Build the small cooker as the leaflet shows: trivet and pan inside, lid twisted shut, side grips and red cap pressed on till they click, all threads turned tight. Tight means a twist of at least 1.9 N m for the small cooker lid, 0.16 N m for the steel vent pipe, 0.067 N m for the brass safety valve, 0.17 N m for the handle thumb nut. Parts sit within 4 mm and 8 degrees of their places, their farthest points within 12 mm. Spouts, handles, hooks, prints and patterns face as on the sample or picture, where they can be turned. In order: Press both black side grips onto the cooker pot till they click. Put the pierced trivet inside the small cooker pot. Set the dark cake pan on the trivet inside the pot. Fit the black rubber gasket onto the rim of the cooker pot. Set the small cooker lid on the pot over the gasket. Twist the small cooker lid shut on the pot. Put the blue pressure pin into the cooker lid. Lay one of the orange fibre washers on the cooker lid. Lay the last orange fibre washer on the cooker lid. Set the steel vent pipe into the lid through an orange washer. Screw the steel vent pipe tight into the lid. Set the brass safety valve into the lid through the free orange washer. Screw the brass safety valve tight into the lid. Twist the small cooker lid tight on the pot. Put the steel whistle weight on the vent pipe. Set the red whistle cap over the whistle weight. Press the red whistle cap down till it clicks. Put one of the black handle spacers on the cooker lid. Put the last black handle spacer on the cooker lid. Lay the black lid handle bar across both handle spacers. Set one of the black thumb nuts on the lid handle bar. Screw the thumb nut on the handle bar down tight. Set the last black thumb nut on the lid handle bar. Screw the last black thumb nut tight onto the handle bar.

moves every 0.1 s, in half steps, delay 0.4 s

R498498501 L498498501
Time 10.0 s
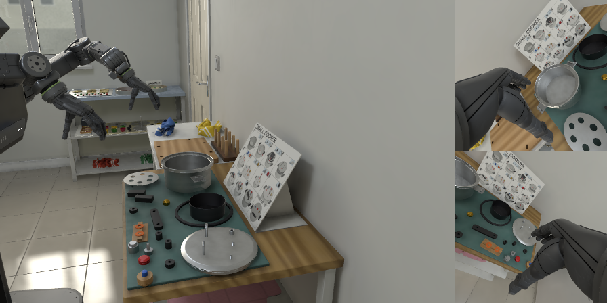C519 R398570483500600500600500508080t513490603i518589604m503590605r489590602l476588586e318525431 L415575592500600500400500492081t513510603i518411604m503410605r489410602l476412586e343528649

hold
Li501500500r500509501l500502501
Lm501500500r500536496l502520506
Li502500500m502500500r502553473l505545497
Lr502542457l506551473
Lr502518463l503530461
Ll502509470
Ll500500489
Lr500500496l501500496
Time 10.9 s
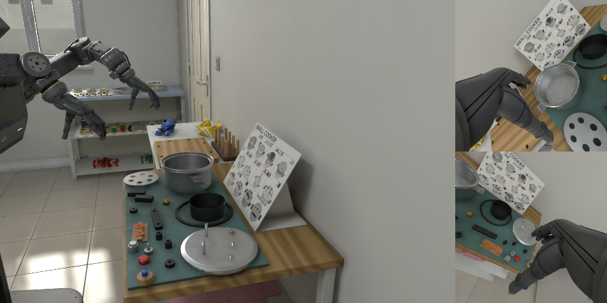C519 R398570483500600500600500508080t513490603i518589604m503590605r489590602l476588586e318525431 L415575592500600500400500492081t513510603i519411604m505410605r490459586l480448588e343528649

R498500501502500500500 Lr500499497
R497502503510504500500 Lr500500498l500499498
R497506505528512502500e493520488
R497508512551520504500e487536478
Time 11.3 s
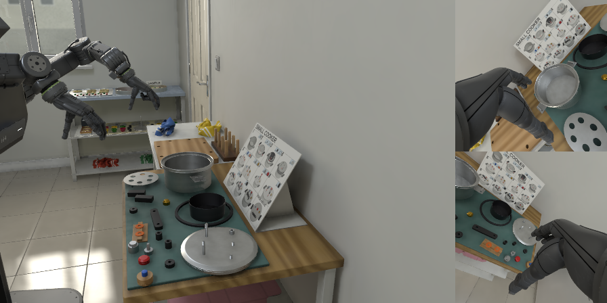C519 R398570483500600500600500508080t513490603i518589604m503590605r489590602l476588586e318525431 L415575592500600500400500492081t513511603i520411604m505410605r491467558l482468552e343528649

R500508518574528507500e482554471
R504504528598536512500e481574465
R510496537621544518500e484596463
R521484544642548525500e490616465
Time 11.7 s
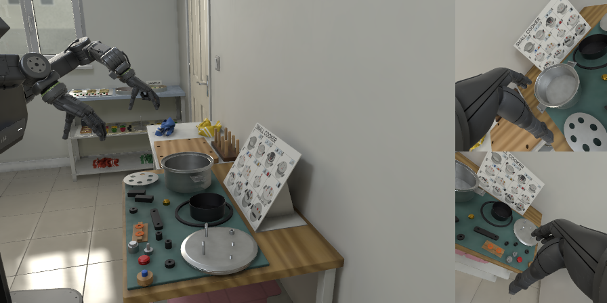C519 R398571484499600509600500505080t513490603i518589604m503590605r489590602l476588586e317528429 L415575592500600500400500492081t513511603i520411604m505410605r492467556l482467550e343528649

R532472547664552536500e499636471
R545460545682550548500e512656482 L498500501
R558456542695546564500e535666500
R572462542705538581500e559672522
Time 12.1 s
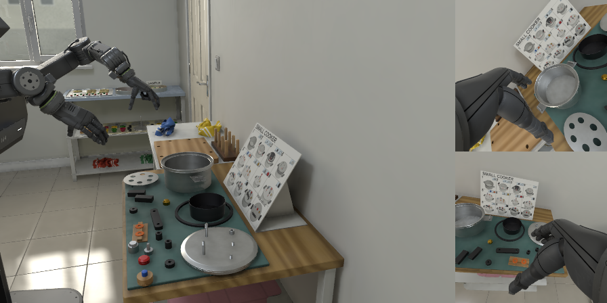C519 R400570492501570571598515484080t513490603i518589604m503590605r489590602l476588586e313543423 L415575592500600500400500492081t513511603i520411604m505410605r492467556l482467550e343528649

R584480552709526598500e584668546
R593508577708512612500
R593544620699498626500
R581570671685486640500e647606629
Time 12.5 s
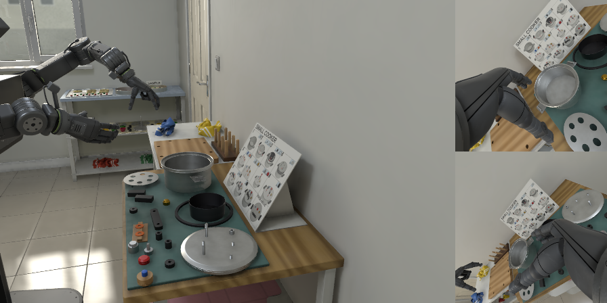C519 R410560500520472594581559501080t513490603i518589604m503590605r489590602l476588586e318569421 L415575592500600500400500492081t513511603i520411604m505410605r492467556l482467550e343528649

R569572707673480649500e661560648
R552552717661482655500e663506655
R529550700640490658500e647454637
R505570655613496658500e613416596
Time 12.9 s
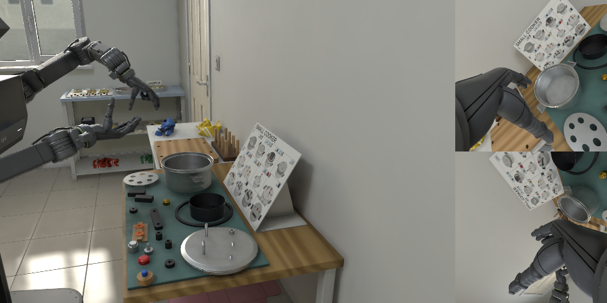C519 R426561510558424530542559569080t513490603i518589604m503590605r489590602l476588586e338594437 L415575592500600500400500492081t513511603i520411604m505410605r492467556l482467550e342528649

R483596599589506654500e580396555
R471606547575520647500e552392522
R465600510563536636500e536392506
R461584489552550623500e524400502
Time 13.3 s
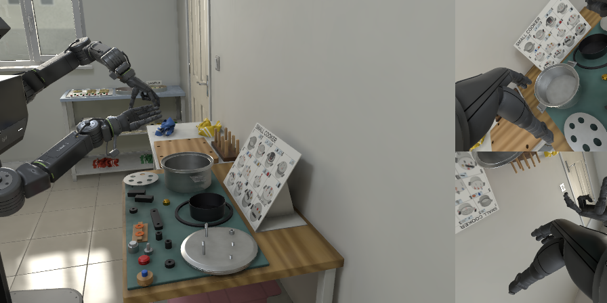C519 R436576546600505493508487599080t513490603i518589604m503590605r489590602l476588586e362592460 L415575592500600500400500492081t513511603i520411604m505410605r492467556l482467550e342527649

R461568474542558610500e518408504
R460550468533562596500e513420507
R463536465525562580500e507432504
R469524466518556564500e503442503 Le502500499
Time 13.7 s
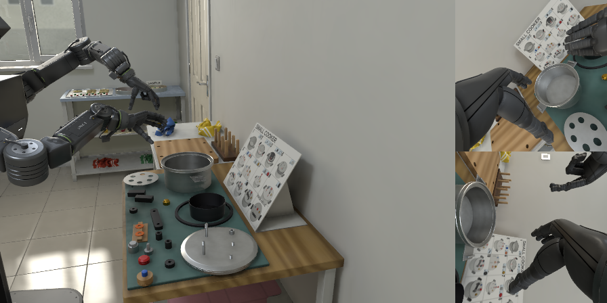C519 R430596552564577496543468585080t513490603i518589604m503590605r489590602l476588586e369575463 L415575592500600500400500492081t513511603i520411604m505410605r492467556l482467550e342527649

R474514471513548550500e501452504 Le502500499
R481508477510538535500e501462504
R487504485505526522500
hold
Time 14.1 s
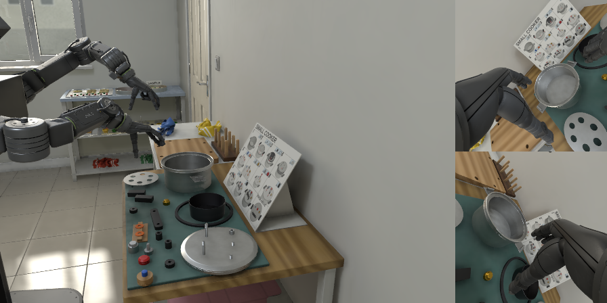C519 R424604547522598497577485561080t513490603i518589604m503590605r489590602l476588586e371563463 L415575592500600500400500492081t513511603i520411604m505410605r492467556l482467550e342527649

hold
R496498499500500502500
hold
hold
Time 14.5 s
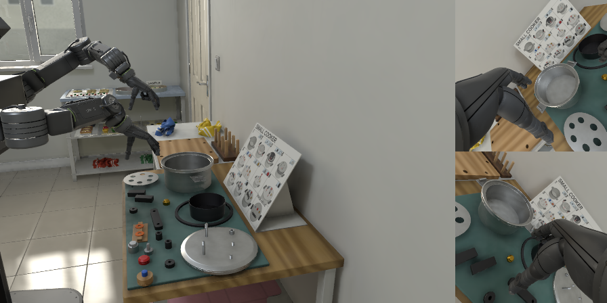C519 R420606544501600500590499543080t513490603i518589604m503590605r489590602l476588586e371558463 L415575592500600500400500492081t513511603i520411604m505410605r492467556l482467550e342527649

hold
hold
Ri501500500r500495501l500499500
Rm501500500r500472499l501485506
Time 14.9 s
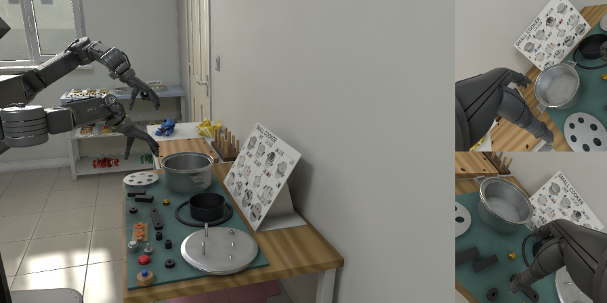C519 R420606543500600500591500542080t513490603i518589604m503590605r489590602l476588586e371558463 L415575592500600500400500492081t513511603i520411604m505410605r492467556l482467550e342527649

Ri502500500r501448478l504459500
Rm502500500r502455460l506448478
Rr501477459l504465462
Rr500495477l502488468
Rr501499491l500501485
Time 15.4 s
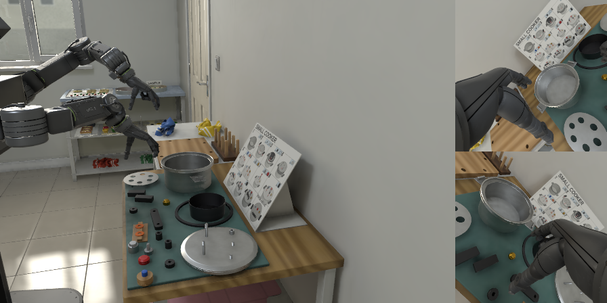C519 R420606543500600500591500542080t513490603i519589604m504590605r491557598l478568592e371558463 L415575592500600500400500492081t513511603i520411604m505410605r492467556l482467550e342527649

Rr500500496l500500495
R506496501500504500500l500500497 L496502491t500495501i500506501m500505500
R520490503500510500500r500500499 L493512476500502500500
R542486506500518500500 L490530457500504500500t500496501m500505500
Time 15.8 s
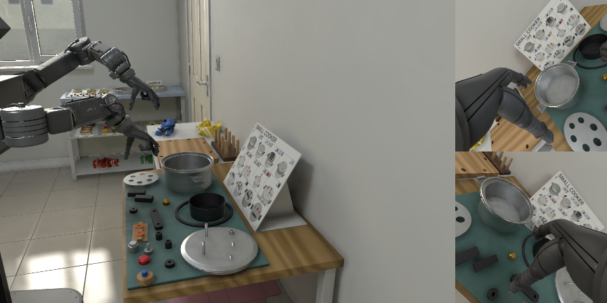C519 R420606543500600500591500542080t513489603i520589604m506590605r491534558l482533553e371558463 L415575592500600500400500492081t513511603i520411604m505410605r492467556l482467550e342527649

R564488507500524500500 L485552439500506500500t500494501i500502500m500502500
R570496508500524498500 L484574427500506500500t500499500i500499500
R562506506500520498500 L483592422500506500500i500499500
R544510504500514498500 L483604424500506500500e553530451
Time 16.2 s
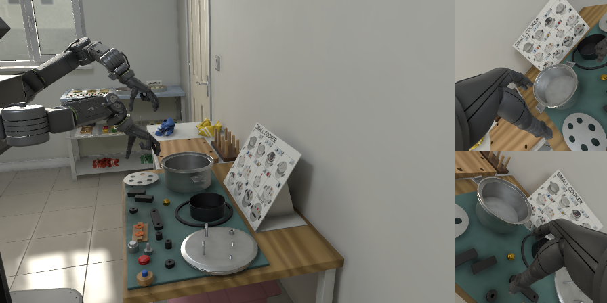C519 R425604544500600500593501536080t513489603i520589604m506590605r492534556l482533550e372557465 L414578587500600500400500493076t513506604i520417605m505416605r492467556l482467550e344528647

L484610428e553536449
L484614437498504500500e551546450
R500500500 L486618445498504500500e548558454
L488622454e545568455
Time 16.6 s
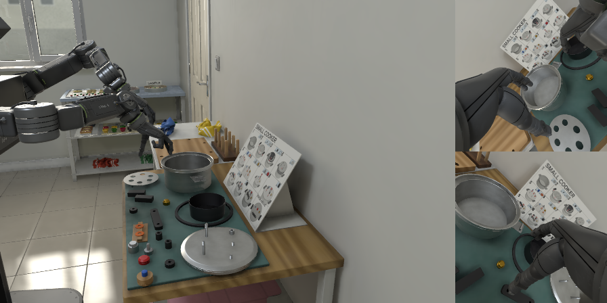C519 R434605545500600500596500527080t513489603i520589604m506590605r492534556l482533550e375558472 L412591576500600501400500496075t513504604i520416605m505416605r492467556l482467550e351531640

L490626463e541572458
L490626471500502498500e536576461
L492620480e528574469
L493604486e520568476
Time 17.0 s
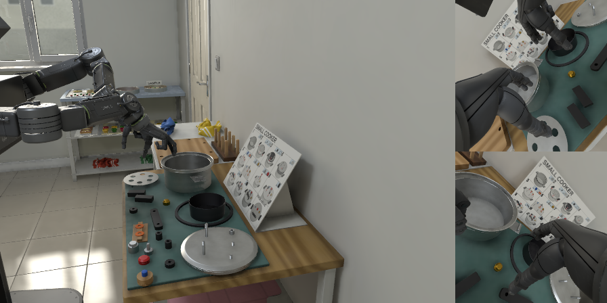C519 R435605545500600500597500525080t513489603i520589604m506590605r492534556l482533550e375559473 L410611567500600500400500498076t513505604i520416605m505416605r492467556l482467550e360540632

L496582493e515560479
L497556497e509542488
L496530499498500500500e503520497
Le500508500
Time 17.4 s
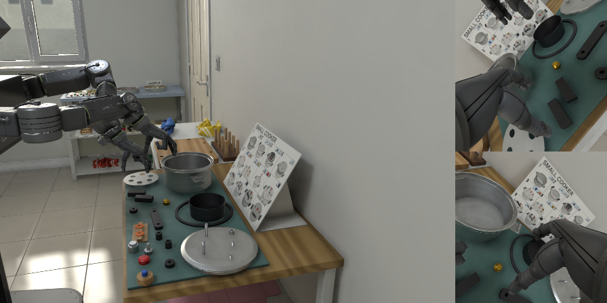C519 R435605545500600500597500525080t513489603i520589604m506590605r492534556l482533550e375559473 L409632562500600501400500499076t513505604i520416605m505416605r492467556l482467550e365552626

Re501498504
hold
hold
hold
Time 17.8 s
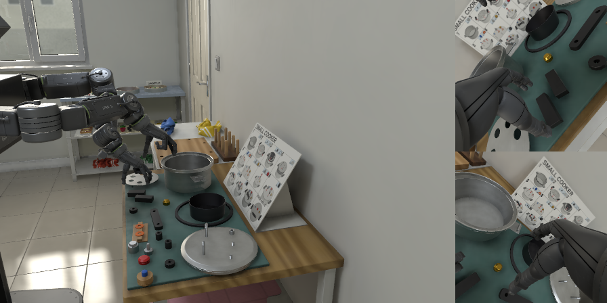C519 R435606545500600500597500525080t513489603i520589604m506590605r492534556l482533550e375559473 L409639562500600500400500499076t513505604i520416605m505416605r492467556l482467550e366557625

hold
hold
hold
R496496501
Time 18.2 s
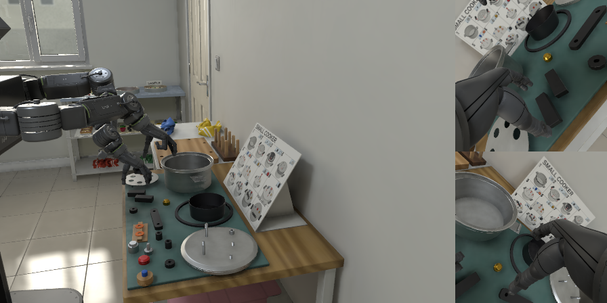C519 R435605545500600500597500525080t513489603i520589604m506590605r492534556l482533550e375558473 L409639562500600500400500499076t513505604i520416605m505416605r492467556l482467550e366557625

hold
hold
R496498499
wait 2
L496510499
L496522499
L496538499
L498544500
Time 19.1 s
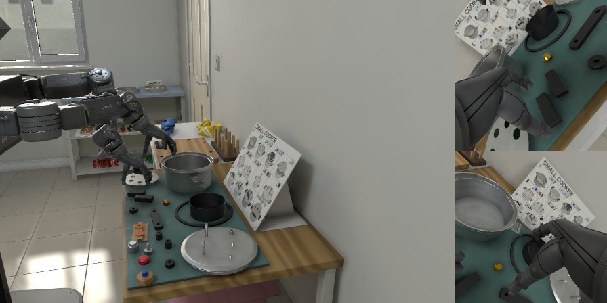C519 R435605545500600500597500525080t513489603i520589604m506590605r492534556l482533550e375558473 L409639562500600500400500499076t513505604i520416605m505416605r492467556l482467550e366557625

L498542500
L498534500
L498522500
hold
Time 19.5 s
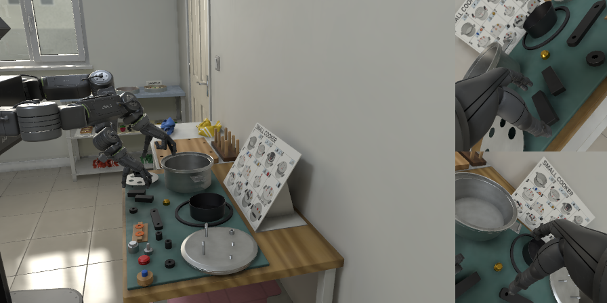C519 R435605545500600500597500525080t513489603i520589604m506590605r492534556l482533550e375558473 L409645562500600500400500499076t513505604i520416605m505416605r492467556l482467550e366561624

hold
Lt500497500i500503500m500503500
Lt500494500i500505500m500505500
Li500505500m500505500
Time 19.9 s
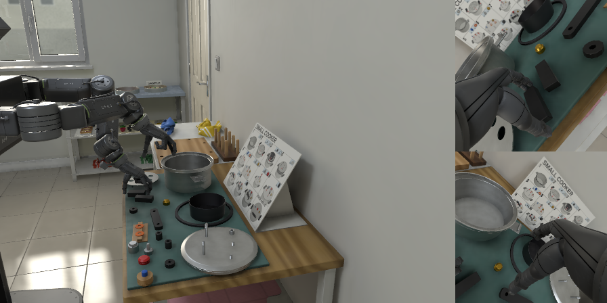C519 R435605545500600500597500525080t513489603i520589604m506590605r492534556l482533550e375558473 L409649562500600500400500499076t513505604i520416605m505416605r492467556l482467550e367564623

Lt500495500i500505500m500505500
Lt500495500i500505500m500505500
Lt500495500i500505500m500505500
Lt500499500i500501500m500501500
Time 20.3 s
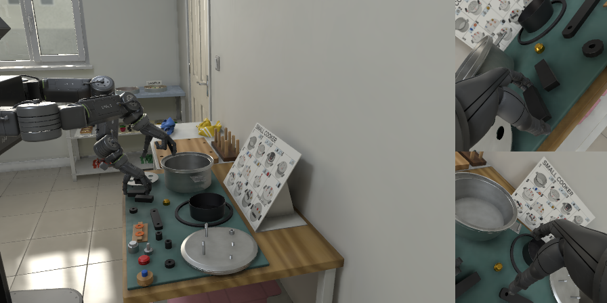C519 R435605545500600500597500525080t513489603i520589604m506590605r492534556l482533550e375558473 L409649562500600500400500499066t513500604i520421605m505421605r492467556l482467550e367564623

Lt500485500i500506501m500506500r500499499l500500499
Lt501470497i499513500m500513498r500500497l500500498
Lt503460492i499520499m500519497l501500498
Lm500519496r500500498l501499498
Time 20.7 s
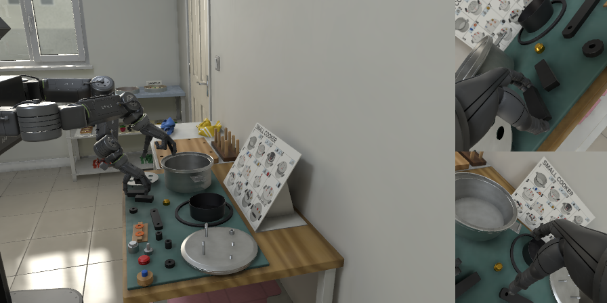C519 R435605545500600500597500525080t513489603i520589604m506590605r492534556l482533550e375558473 L409649562500600500400500499061t513498604i520424605m505424605r492467556l482467550e367564623

Lt503462491i498521498m499520496r500500498l501499498
Li498521498r500500498
Lr500500498l500500498
hold
Lr500500498l500500498
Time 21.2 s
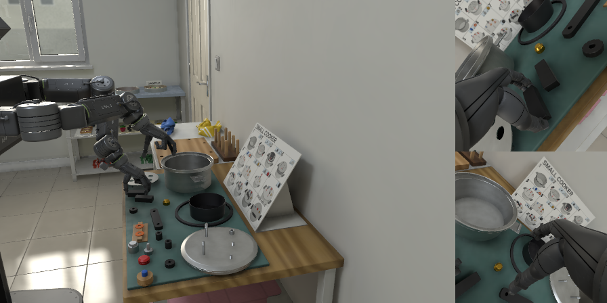C519 R435605545500600500597500525080t513489603i520589604m506590605r492534556l482533550e375558473 L409649562500600500400500499057t513495605i520425606m505424605r492466552l482466547e367564623

hold
L498488508500498500500
L500472518500496500500m500520496r500499498l500499499
L503452540500492500500e488460532
L505438565500488500500e480448553
R491502502500506500500t500505501i500494501m500495500 L508430590500486500500e470446567
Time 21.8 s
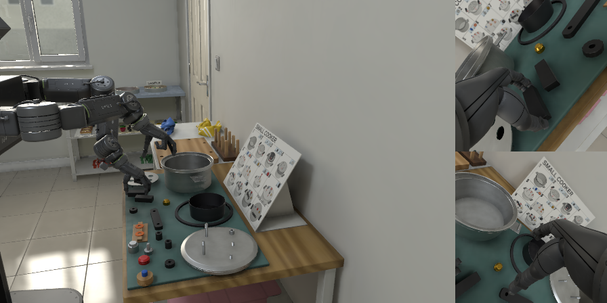C519 R435605545500600500597500525080t513489603i520589604m506590605r492534556l482533550e375558473 L409649562500600500400500499057t513495605i519425606m505425605r492467549l482466544e367564623

R482508506500516500500 L510426607500486500500e459446581
R464528512500528500500t500504501m500495500 L512430616500486500500r500499499l500500499e452452581
R445554518500536500500t500507501i500497500m500498500e507502524 L513432620500484500500e444454583
R433582521500540500500t500501500i500501500e510492537 L513434620502484500500e440470581
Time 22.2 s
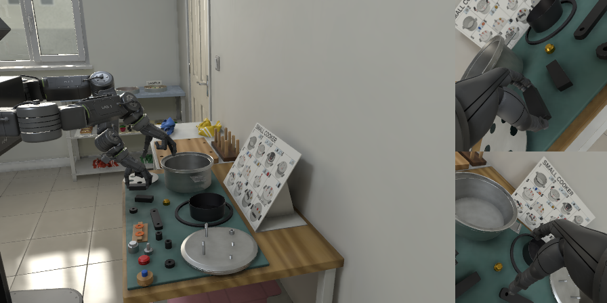C519 R435605545500600500597500525080t513490603i520589604m506589605r492534556l482533550e375557473 L410641569500600500400500494057t513495605i520425606m505425605r492466548l482465543e364557631

R431600521500540500500i500501500e513484552 L513436622502486500500e433488583
R441608517500534500500e513488560 L511442620502486500500e433492577
R452612511500528500500e512512556 L512446618500486500500e438490562
R466600506500518500500e509534541 L511456603500488500500
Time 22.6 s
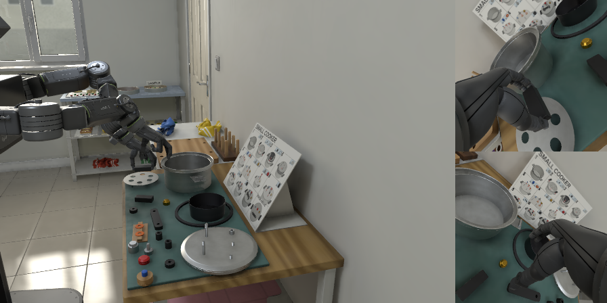C519 R429611547500600500600500509073t513497605i520582605m505584605r492534556l482533550e376557476 L412630588500600499401500485057t513495605i520425606m505425605r492465547l482465543e354549646

R479580501500510500500e506540528 L508468580500492500500
R488554499 L504482552502494500500
R494528499
hold
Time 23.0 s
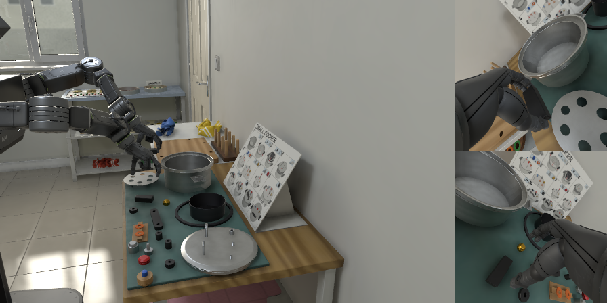C519 R419632551500600500599500489075t513495604i520583605m505584605r492534556l482533550e378558485 L415619611500600499403500477057t513495605i520425606m505425605r492465547l482465543e343547658

hold
hold
hold
hold
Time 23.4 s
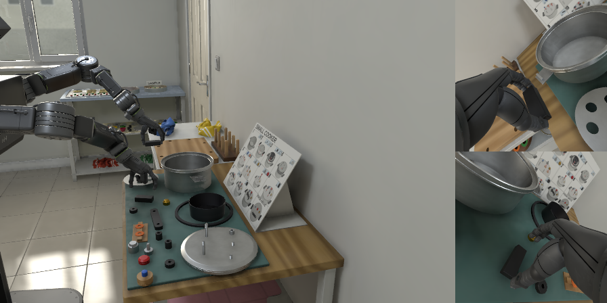C519 R418639551500600500599500487075t513495604i520583605m505584605r492534556l482533550e378562486 L415617618500600500403500474057t513495605i520425606m505425605r492465547l482465543e340547660

R499498498
R499498496 L499498496
hold
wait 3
R499512498
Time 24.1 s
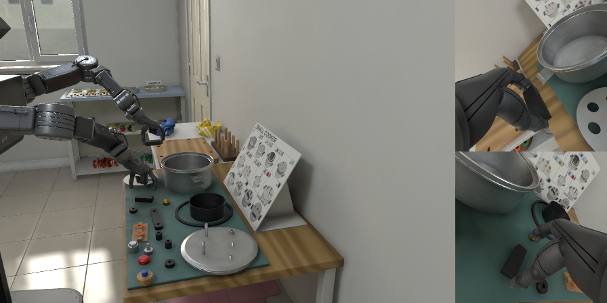C519 R418639551500600500599500487075t513495604i520583605m505584605r492534556l482533550e378562486 L416617617500600500403500474057t513495605i520425606m505425605r492465547l482465543e340547660

R500526500
R500540500
R498548500
R499544498
R496538499e499522512
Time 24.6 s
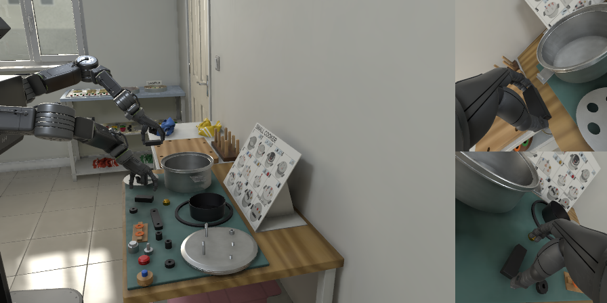C519 R418641551500600500599500487075t513495604i520583605m505584605r492534556l482533550e378563486 L416617617500600500403500474057t513495605i520425606m505425605r492465547l482465543e340547660

Lt501462491r499499500
R498510500
hold
R499500498t500503500i500497500m500497500
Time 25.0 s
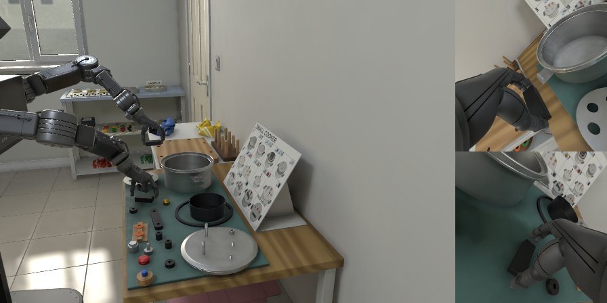C519 R418648551500600500599500487075t513495604i520583605m505584605r492534556l482533550e378568488 L416617617500600500403500474057t513495605i520425606m505425605r492465547l482465543e340547660

Rt500506500i500495500m500495500
Ri500495500m500495500
Rt500505500i500495500m500495500
Rt500505500i500495500m500495500 Lt504462491
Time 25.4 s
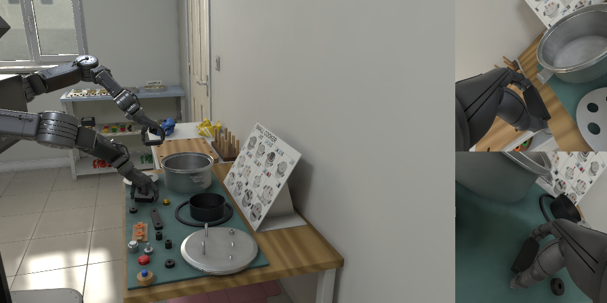C519 R418649551500600500599500488071t513497604i520581605m505582605r492534556l482533550e378569489 L416617617500600500403500474057t511495605i520425606m505424605r491464547l481465543e340546660

Rt500505500i500495500m500495500
Rt500501500i500501500m500499500
Rt500515500i500494500m500494499r500500499l500500499
Rt501530497i499486500m500487498r500500497l501500498
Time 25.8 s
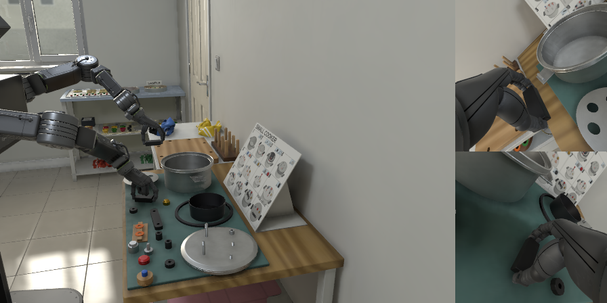C519 R418649551500600500599500488061t513502604i520576605m505577605r492534556l482533550e378569489 L416617617500600500403500474057t511495605i520425606m505424605r491464547l481465543e340546660

Rt502540492i499479499m499481497
Rr500500498l501500498
Rt503539491i498479498m499480496r500500498l501500498
Rr500500498
